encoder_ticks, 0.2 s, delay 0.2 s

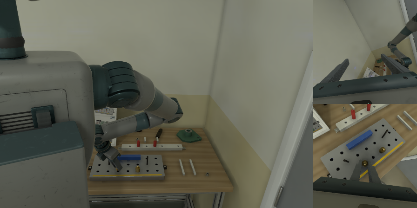R joints 42 50 -94 130 28 -103 -28, 367 -329 58, 16 -40 -90, -93 -38 0, 23. L joints 50 17 -6 106 101 -82 134, 597 50 616, 4 -100 -7, -94 -1 -35, 128. Torso joints 930. Base. Camera -497 -53 805, 80 -44 -41, -46 -89 6
2531,2620,984,3522,2371,872,1733,23,2612,2243,1975,3256,3196,1116,3567,128,930,0,0,2048

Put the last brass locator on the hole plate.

2519,2615,977,3498,2355,892,1730,13,2612,2243,1974,3256,3196,1116,3567,128,930,0,0,2048
